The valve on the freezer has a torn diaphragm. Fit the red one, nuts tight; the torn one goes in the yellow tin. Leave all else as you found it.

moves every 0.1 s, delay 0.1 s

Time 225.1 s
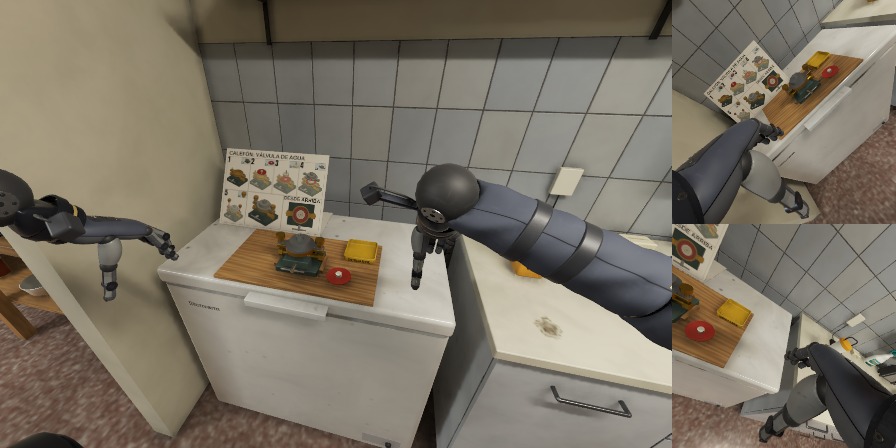C531 R542583350500600500541500591096t515488623i521606624m504606625r487607622l472604602e594555280 L411583343500600500459500409096t515512623i521394624m504394625r487393622l472396602e375589270

hold
B505500499
B516500497
B531500494
B545500492
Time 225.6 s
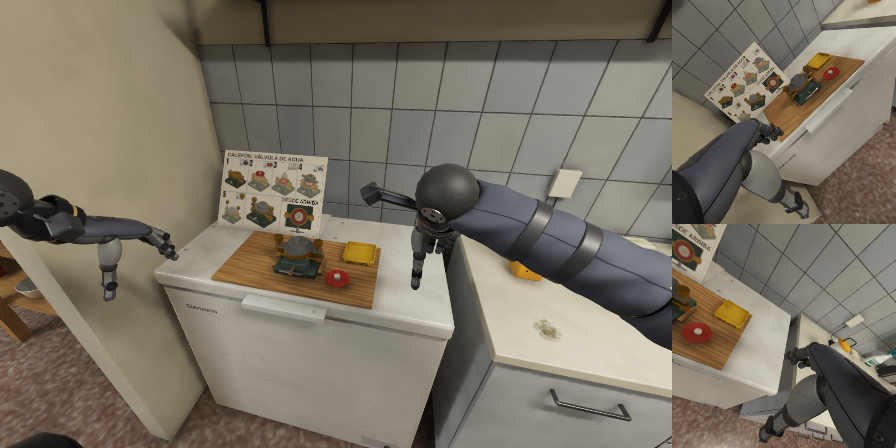C531 R542583350500600501541499591096t515488623i521606624m504606625r487607622l472604602e594555280 L411583344500600501459501409096t515512623i521394624m504394625r487393622l472396602e375589270

B554499490
B557499489
B555499491
B547500493
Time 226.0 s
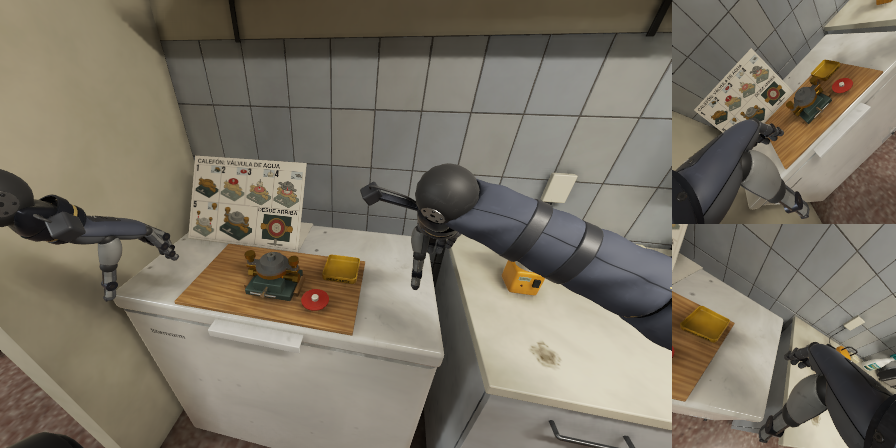C531 R541584350500600500541500591096t515488623i521606624m504606625r487607622l472604602e593554276 L411583343500600500459500409096t515512623i521394624m504394625r487393622l472396602e373589267

B535500494
B520500496
hold
hold
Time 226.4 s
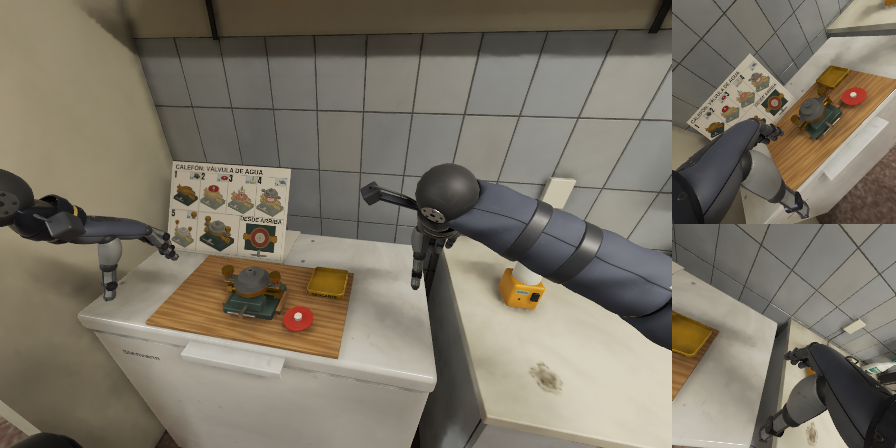C531 R541584350500600500541501591096t515488623i521606624m504606625r487607622l472604602e594554278 L411583343500600500459499409096t515512623i521394624m504394625r487393622l472396602e374588269

hold
hold
hold
hold
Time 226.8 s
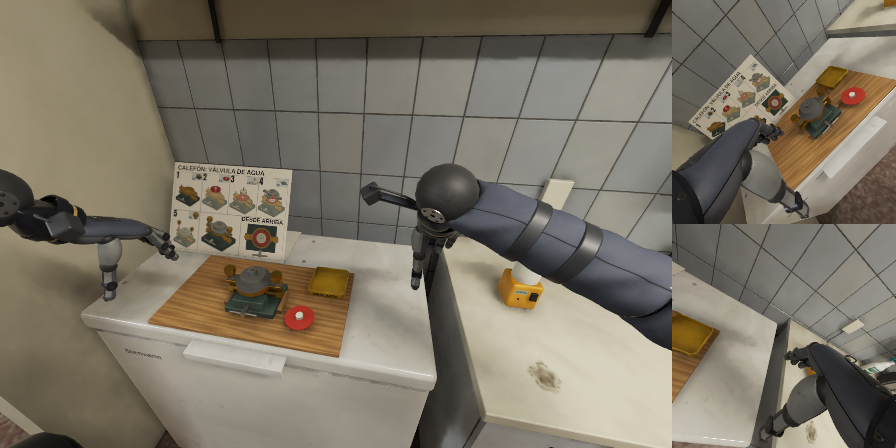C531 R542584350500600500541500591096t515488623i521606624m504606625r487607622l472604602e594555279 L411583343500600500459500409096t515512623i521394624m504394625r487393622l472396602e375589270

hold
hold
hold
Li501500500r500507501l500501500
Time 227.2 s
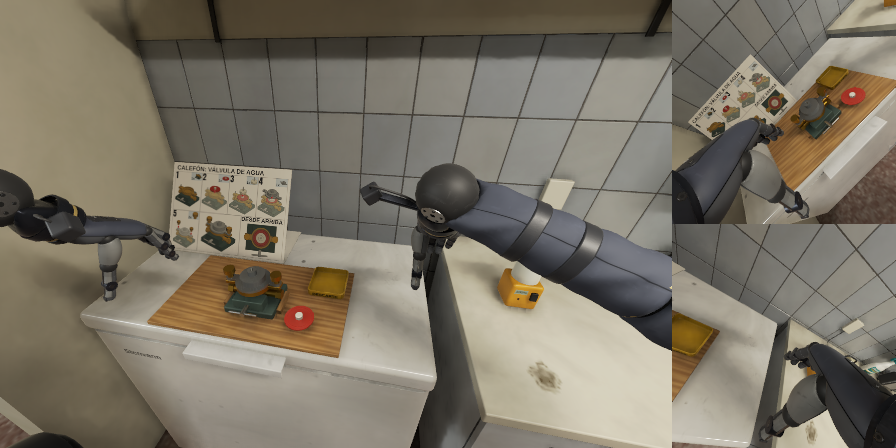C531 R542583350500600500541500591096t515488623i521606624m504606625r487607622l472604602e594555280 L411583343500600500459500409096t515512623i521394624m504394625r487393622l472396602e375589271

Li502500500m501500500r500533498l502518507
Lm502500500r502561474l505549500
Li502500500r502555453l507562474
Lr504531452l505544455
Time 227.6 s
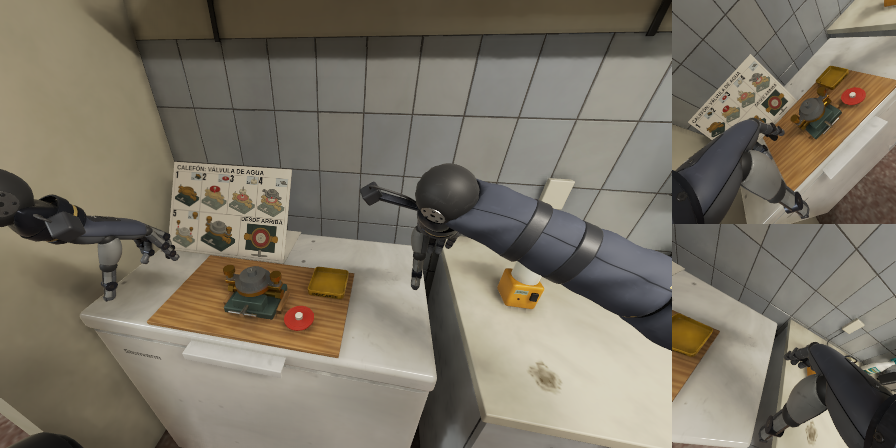C531 R542584350500600500541500591096t515488623i521606624m504606625r487607622l472604602e594555280 L411583343500600500459500409096t515512623i523394624m505394625r486444609l473431608e375589270

Lr502507473l503515461
Ll501500480
Lr500500494
L503501501500502500500t500493501i500510501m500508500l501500496
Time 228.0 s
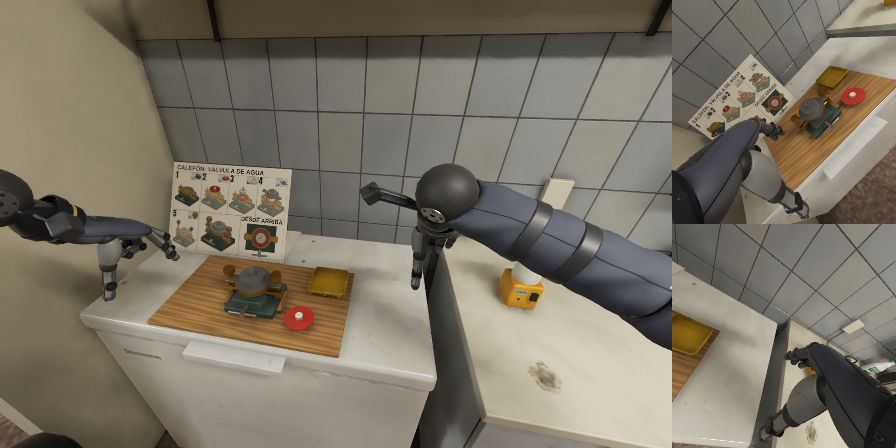C531 R542584350500600500541500591096t515488623i521606624m504606625r487607622l472604602e594555280 L411583343500600500459500409096t515512623i524395624m506394625r490460571l478461562e375589270

R501500499 L509503505500506500500t500488501i500515501m500512500
R503500498 L519506510500514500500t500487501i500513500m500512500
R504500497 L529509516500526500500t500487500i500511500m500512500
R505500497 L535511519500536500500t500487500i500512500m500512500
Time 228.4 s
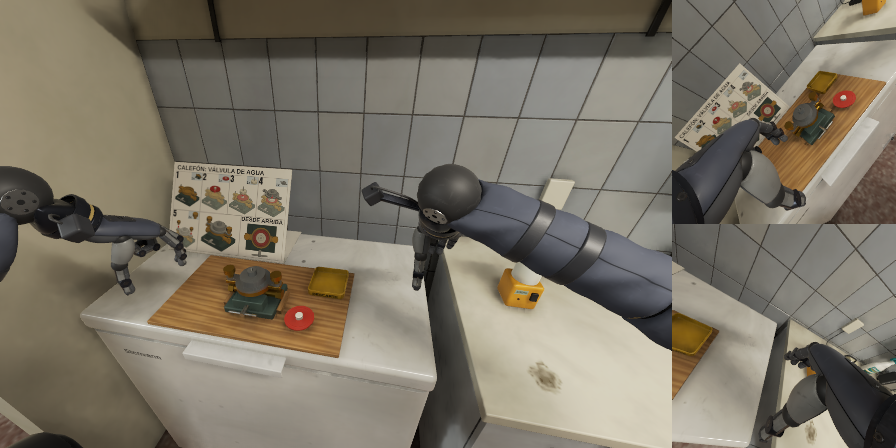C531 R542583350500600500541500591096t515488623i521606624m504606625r487607622l472604602e595555279 L417585346500600500445500416077t515500624i524410625m506406625r490460566l479461559e375587272

R507500496 L537512520500543500500t500487500i500513500m500512500
R507500495 L537513520501546499500t500488500i500506500m500512500
R508500495 L536512520501548499500t500496500i500505500m500505500
R508500495 L534512519500548499500t500497500m500505500
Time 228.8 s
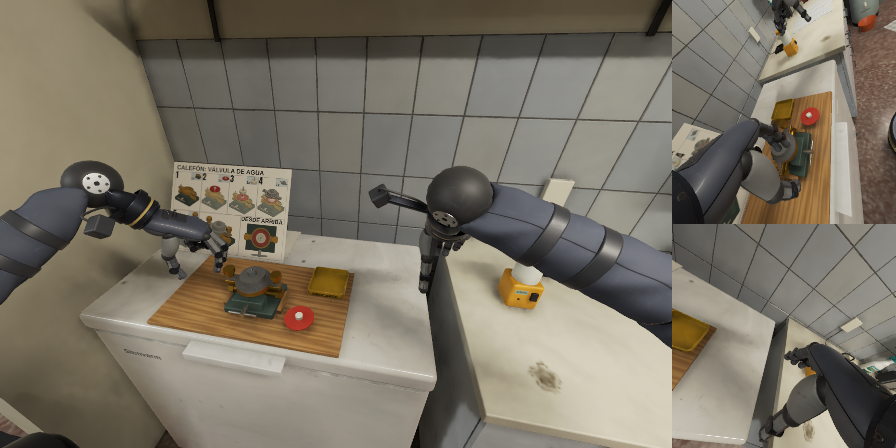C531 R545583348500600500541500591096t515488623i521606624m504606625r487607622l472604602e598555278 L433590355500600500406499466048t515485624i524422625m506421625r490460566l479461559e374574283

R508499494 L533511519500548499500m500502500e527421546
R508500494 L534512519501548499500t501484498i499508499m500509498r500499498l500500499e544435554
R508500495 L537514520501548499500t500497500i500502500m500502500r500499500l500501500e558455559
R507500496 L538515521501545499500t500501500i500498500m500499500e564475556
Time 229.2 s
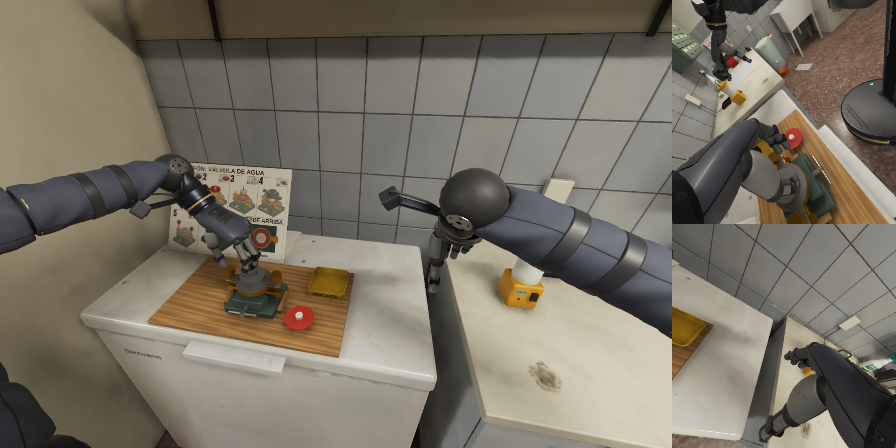C531 R548583345500600500541500591096t515488623i521606624m504606625r487607622l472604602e601555276 L447595363499600500407500536034t515477624i523428625m506427624r490460565l479461559e386543304

R506499497 L537515520500540500500r500500501l500500501e564492549
R505499497 L532514516500531500500e555501537
R503499497 L522511511501520499500
L512507506501511499500
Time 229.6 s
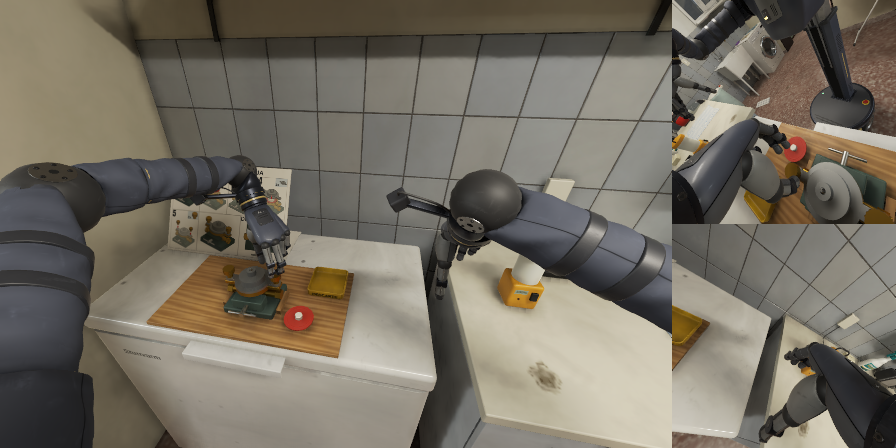C531 R550583344500600500541500591096t515488623i521606624m504606625r487607622l472604602e603555274 L462602370500600499438500579042t515481624i524424625m506424625r490460566l479461560e412537324

L504503502
hold
R500500500
hold
